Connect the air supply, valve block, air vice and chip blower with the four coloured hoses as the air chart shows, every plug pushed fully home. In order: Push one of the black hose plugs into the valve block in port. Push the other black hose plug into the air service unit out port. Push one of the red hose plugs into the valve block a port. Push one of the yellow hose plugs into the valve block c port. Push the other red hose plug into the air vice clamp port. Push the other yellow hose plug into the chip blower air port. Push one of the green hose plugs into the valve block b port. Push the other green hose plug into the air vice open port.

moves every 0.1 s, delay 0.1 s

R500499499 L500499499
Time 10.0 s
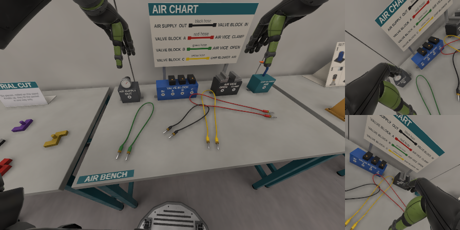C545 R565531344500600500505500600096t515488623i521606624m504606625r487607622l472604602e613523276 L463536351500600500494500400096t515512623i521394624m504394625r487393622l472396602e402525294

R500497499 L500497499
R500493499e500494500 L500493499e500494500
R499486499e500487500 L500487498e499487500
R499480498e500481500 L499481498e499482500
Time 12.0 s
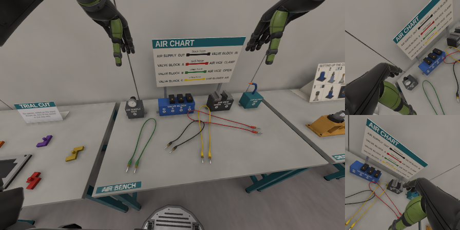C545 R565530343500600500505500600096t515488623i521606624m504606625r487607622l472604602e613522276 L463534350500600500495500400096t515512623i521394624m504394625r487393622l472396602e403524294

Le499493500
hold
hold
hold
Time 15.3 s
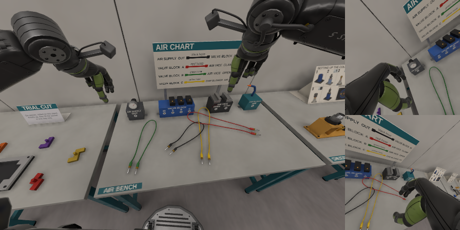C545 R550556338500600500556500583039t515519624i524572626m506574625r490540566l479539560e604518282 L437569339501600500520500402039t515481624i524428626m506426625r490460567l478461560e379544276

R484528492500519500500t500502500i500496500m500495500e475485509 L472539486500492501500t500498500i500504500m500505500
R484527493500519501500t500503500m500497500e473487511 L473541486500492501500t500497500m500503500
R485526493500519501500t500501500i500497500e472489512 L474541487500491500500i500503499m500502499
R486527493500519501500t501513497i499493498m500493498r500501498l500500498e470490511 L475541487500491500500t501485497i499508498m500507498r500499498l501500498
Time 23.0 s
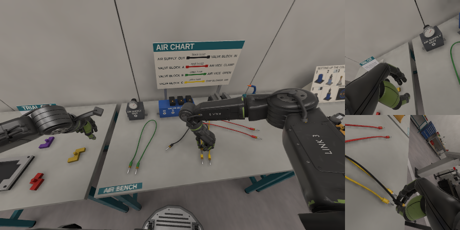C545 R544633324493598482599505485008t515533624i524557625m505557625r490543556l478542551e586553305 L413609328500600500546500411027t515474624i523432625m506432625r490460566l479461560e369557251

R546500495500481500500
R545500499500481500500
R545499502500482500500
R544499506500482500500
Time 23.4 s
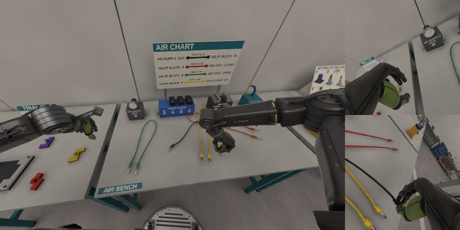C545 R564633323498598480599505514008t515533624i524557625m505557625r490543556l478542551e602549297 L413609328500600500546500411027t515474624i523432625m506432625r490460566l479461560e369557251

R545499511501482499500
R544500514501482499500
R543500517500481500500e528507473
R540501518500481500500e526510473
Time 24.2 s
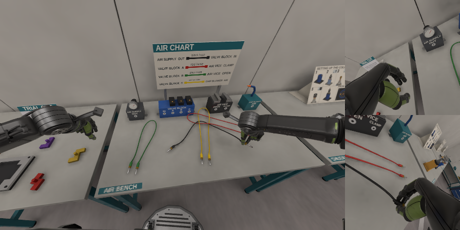C545 R601636337508598483576505564008t515533624i524557625m505557625r490543556l478542551e623553274 L412609328500600500546500411027t515474624i523432625m506432625r490460566l479461560e369557251

R534524515505483505500
R528528511506485506500
R521528508506487506500e507517486 Le500499501
R513525504505492506500e504517491
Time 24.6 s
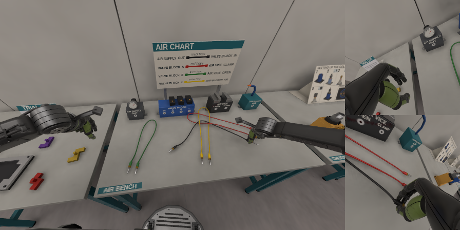C545 R614646343504600491558505581008t515533624i524557625m505557625r490543556l478542551e627559267 L412608328500600500546500411027t515474624i523432625m506432625r490460566l479461560e369557251

R506522501505498506500
R501517500
R499511500502501502500
R499505500
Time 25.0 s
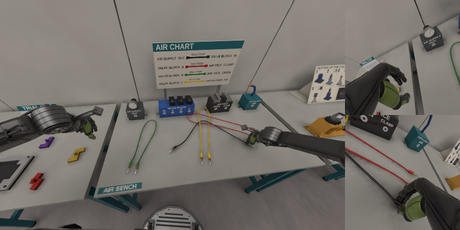C545 R616656345498600496554505584008t515533624i524557625m505557625r490543556l478542551e627563267 L412608328500600500546500411027t515474624i523432625m506432625r490460566l479461560e368557251

R499502499500500500500
hold
hold
hold
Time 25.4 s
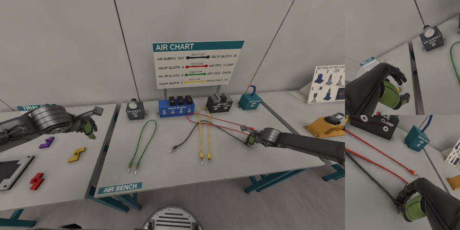C545 R617656345498600497554504584008t515533624i524556625m505556625r490543556l478542551e627563267 L412608328500600500546500411027t515474624i523432625m506432625r490460566l479461560e369557252

hold
R500499499
hold
hold
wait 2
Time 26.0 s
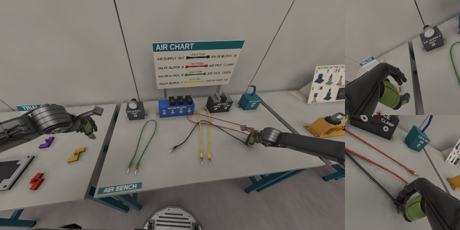C545 R617656345498600496554504584008t515533624i524556625m505556625r490543556l478542551e627563267 L412608328500600500546500411027t515474624i523432625m506432625r490460566l479461560e369557251

R500500499t501514496i498494498m500493497
R500501499t500501500i500499500m500499500
Rt500498500i500502500m500502500
R500502498t500497500i501504500m500504500
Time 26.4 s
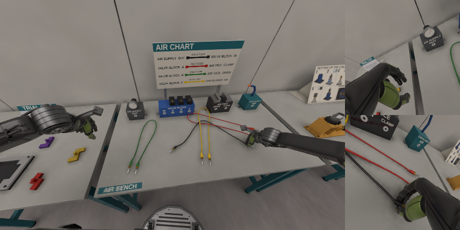C545 R617656345498600497554504584011t514531624i524557625m506557626r490543556l478542551e628563267 L412608328500600500546500411027t515474624i523432625m506432625r490460566l479461560e369557251

Rt500492500i501511500m500512500r500499502l500499501
Rt501492500i501513500m500513500r500498504l501498503
R500501499t501495500i500514501m501513500r500497505l501497504
Rt500501500i499512501m501510501r500499506l501499505
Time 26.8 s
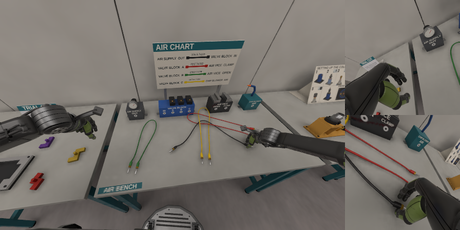C545 R616656345498600497554504584029t515523624i524566624m506568624r490541559l479540554e628563267 L412608328500600500546500411027t515474624i523432625m506432625r490460566l479461560e369557251

hold
Rr500501504l500499503
Rt500501500m500502501r500500502l500500502
R501501499m500501501r500500502l500500502
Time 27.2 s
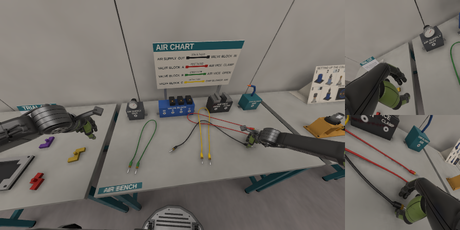C545 R616656345498600497554504584032t515525624i523571625m506572625r490541565l479539558e628563267 L412608328500600500546500411027t515474624i523432625m506432625r490460566l479461560e369557252

R501499499i501502501m500500501r500499501
R501496499m500499501r500499501
R501489499i501499501m500498501
R500478499i500496500m500497500
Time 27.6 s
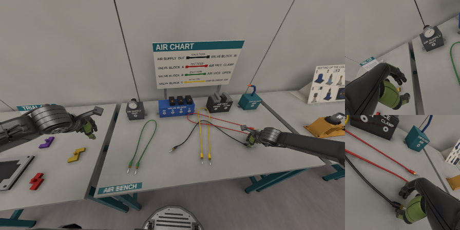C545 R616654345498600496554504584032t515525624i524573626m506571626r490540566l479539559e628562266 L412608328500600500546500411027t515474624i523432625m506432625r490460566l479461560e369557251

R504472504500499500500i500495500m500497500
R514472515500496500500m500498499
R523476526500493500500
R527482533500491500500
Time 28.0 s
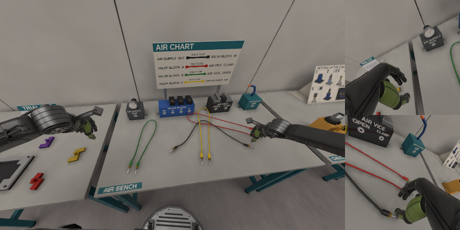C545 R622643351498600496549505587028t515525624i524568626m506568625r490540566l479539559e628558266 L412608328500600500546500411027t515474624i523432625m506432625r490460566l479461560e369557251

R530486536500491500500
R532488537501490500500
R530492534501491499500
R525495528501493499500
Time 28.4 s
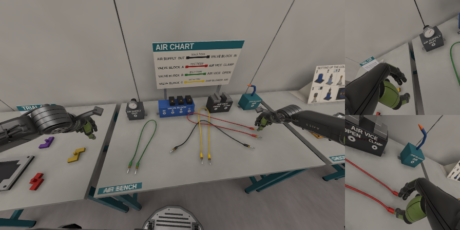C545 R635638367498600496536505593028t515525624i524568626m506568625r490540566l479539559e622560276 L412608328500600500546500411027t515474624i523432625m506432625r490460566l479461560e368557251

R519497523501494499500
R512499513500496499500e486520516
R504500503e494512504
hold
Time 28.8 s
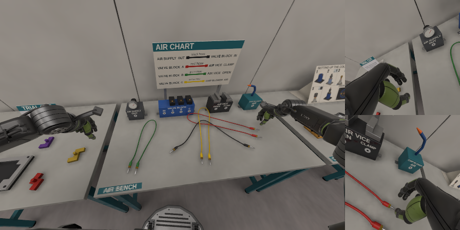C545 R641638374498600495531505595028t515525624i524568626m506568625r490540566l479539559e617567282 L412608328500600500546500411027t515474624i523432625m506432625r490460566l479461560e369557251

hold
hold
R500499499
hold
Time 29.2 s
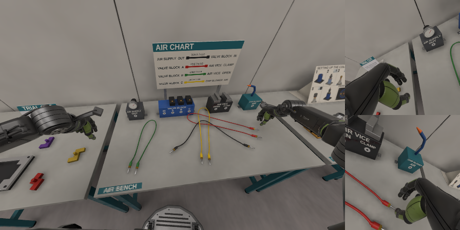C545 R641638374499600496531504595028t515525624i524568626m506568625r490540566l479539559e617567282 L412609328500600500546500411027t515474624i523432625m506432625r490460566l479461560e368557251

L500499499
hold
hold
hold
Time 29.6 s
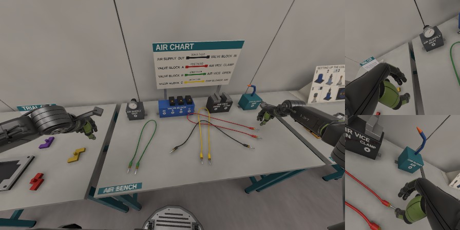C545 R641638374499600496531504595028t515525624i524568626m506568625r490540566l479539559e617567282 L412609328500600500546500411027t515474624i523432625m506432625r490460566l479461560e369557251

hold
hold
hold
hold
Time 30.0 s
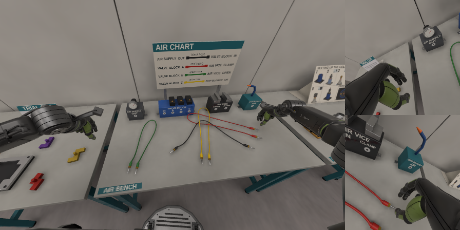C545 R641638374499600496531504595028t515525624i524568626m506568625r490540566l479539559e617567282 L412609328500600500546500411027t515474624i523432625m506432625r490460566l479461560e369557251

hold
hold
hold
hold
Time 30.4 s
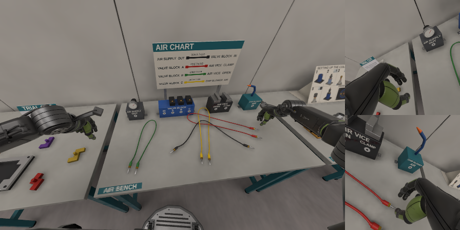C545 R641638374499600496531504595028t515525624i524568626m506568625r490540566l479539559e617567282 L412609328500600500546500411027t515474624i523432625m506432625r490460566l479461560e369557251

hold
hold
hold
hold
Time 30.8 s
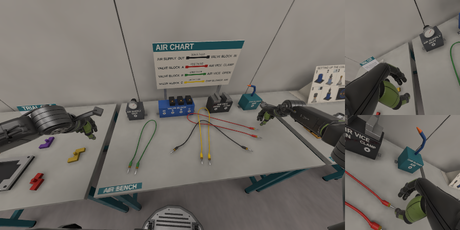C545 R641638374499600496531504595028t515525624i524568626m506568625r490540566l479539559e617567282 L412609328500600500546500411027t515474624i523432625m506432625r490460566l479461560e369557251

hold
hold
hold
hold
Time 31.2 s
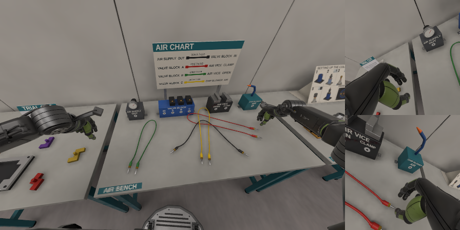C545 R641638374499600496531504595028t515525624i524568626m506568625r490540566l479539559e617567282 L412609328500600500546500411027t515474624i523432625m506432625r490460566l479461560e369557251

hold
hold
hold
hold
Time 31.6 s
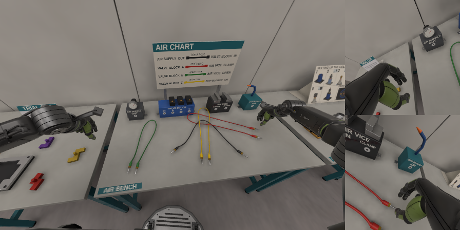C545 R641638374499600496531504595028t515525624i524568626m506568625r490540566l479539559e617567282 L412609328500600500546500411027t515474624i523432625m506432625r490460566l479461560e369557251

hold
hold
hold
hold
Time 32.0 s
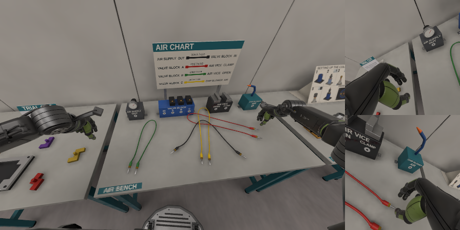C545 R641638374499600496531504595028t515525624i524568626m506568625r490540566l479539559e617567282 L412609328500600500546500411027t515474624i523432625m506432625r490460566l479461560e369557251

R494509487501501500500
R487520475501503500500
R486524469500503500500
R486523471500503501500
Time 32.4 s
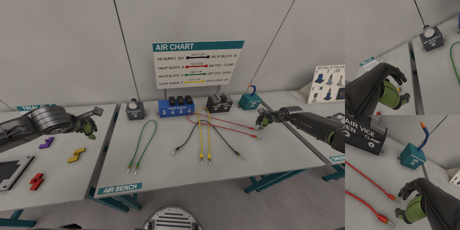C545 R637646366499600496534504594028t515525624i524568626m506568625r490540566l479539559e622566275 L412609328500600500546500411027t515474624i523432625m506432625r490460566l479461560e368557251

R489524478
R493522488
R496517495500501500500
R498512498
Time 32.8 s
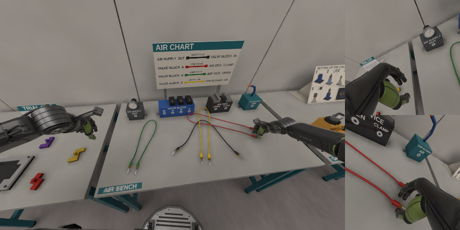C545 R634655360498600497536504593028t515525624i524568626m506568625r490540566l479539559e624568272 L412609328500600500546500411027t515474624i523432625m506432625r490460566l479461560e368557251

hold
Ri500501500
R500502498
hold
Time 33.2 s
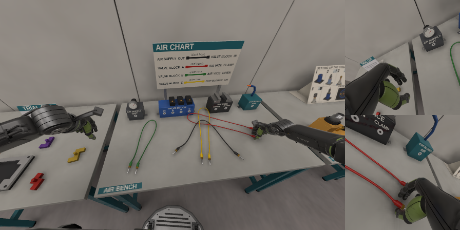C545 R634656360498600497536503593028t515525624i524568625m506568625r490540566l479539559e624569273 L412609328500600500546500411027t515474624i523432625m506432625r490460566l479461560e369557251

hold
hold
hold
hold
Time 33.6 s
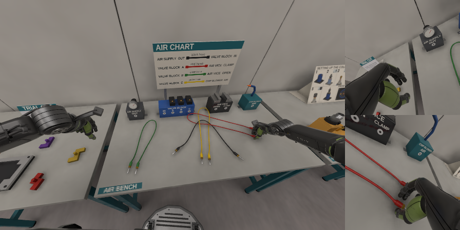C545 R634656360498600497536503593027t515525624i524567625m506568625r490540566l479539559e624569273 L412609328500600500546500411027t515474624i523432625m506432625r490460566l479461560e369557251

Ri500501500
Rt500505500i500496500m500496500
hold
Rt500505500m500496500
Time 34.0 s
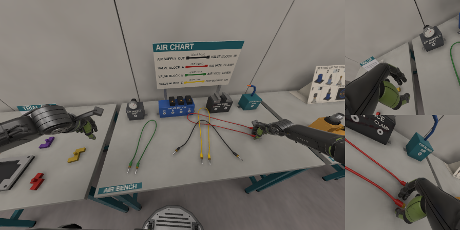C545 R634656360498600498536503593022t515529624i524566625m506565625r490540566l479539559e623569273 L412609328500600500546500411027t515474624i523432625m506432625r490460566l479461560e369557251

Rt500505500i500495500m500496500
Rt500505500i500495500m500496500
Rt500505500i500495500m500496500
Rt500505500i500495500m500495500
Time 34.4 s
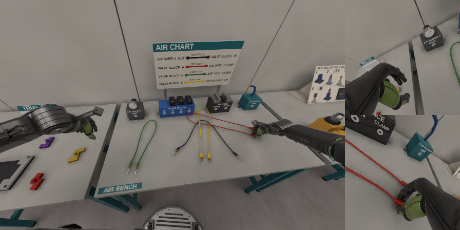C545 R634656360498600498536503593013t515534625i524561625m506561625r490540566l479539559e623569273 L412609328500600500546500411027t515474624i523432625m506432625r490460566l479461560e369557251

Rt500500499i500495500m500501500
Rt500502499i500498499m500499499
Rt501513496i499495498m500495498r500500499l500500499
Rt502523492i498491496m499490496r500500497l500500497
